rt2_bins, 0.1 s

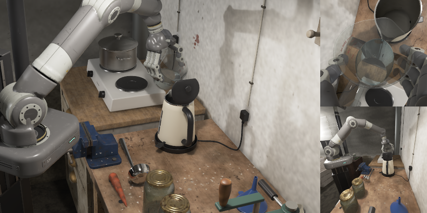R 261 674 285, 32 11 -94, -46 -85 -26, 106, tips 0 -67 176, 30 62 178, 0 62 178, -30 58 178. Camera 904 -960 1102, -33 80 -49, 91 40 5

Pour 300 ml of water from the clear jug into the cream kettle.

0 128 128 129 136 135 128 103 128 128 128 128 128 128 128 128 128 128 128 128
